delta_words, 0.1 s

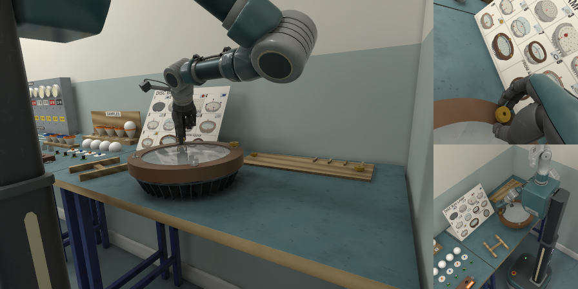R -124 147 818, 0 100 0, -12 0 99, 28, tips 16 26 125, 24 68 126, 6 69 125, -10 43 56, -22 41 51. Base. Camera 249, -1 21 98, 100 5 0

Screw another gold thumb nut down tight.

R up 1 away 1 ccw 22 open 4t500498500i499502500m500500500r500499505l501498503 B500500500
